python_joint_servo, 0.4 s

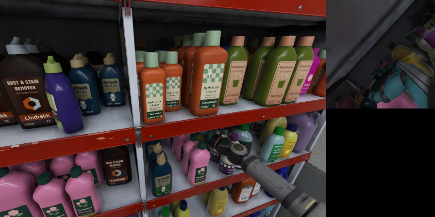R joints -90 -72 -80 107 11 12 14, 564 -46 1252, 38 92 8, 92 -38 -5, 40, tips 12 13 104, 20 65 105, 5 65 105. Torso joints 586. Base. Head -7 24. Camera 31 146 1593, 91 -12 -41, -13 -99 0
arm.servo_j([-1.564, -1.255, -1.395, 1.861, 0.200, 0.210, 0.251])
arm.gripper.move(0.040)
arm.move_thumb(0.012, 0.013, 0.104)
arm.move_index(0.020, 0.065, 0.105)
arm.move_middle(0.005, 0.065, 0.105)
torso.move(0.586)
base.move(0.000, 0.000, 0.000)
head.move(-0.126, 0.420)

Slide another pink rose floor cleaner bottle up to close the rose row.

arm.servo_j([-1.619, -1.230, -1.423, 1.810, 0.205, 0.264, 0.265])
arm.move_thumb(0.012, 0.012, 0.104)
base.move(0.000, 0.000, 0.001)
head.move(-0.124, 0.421)
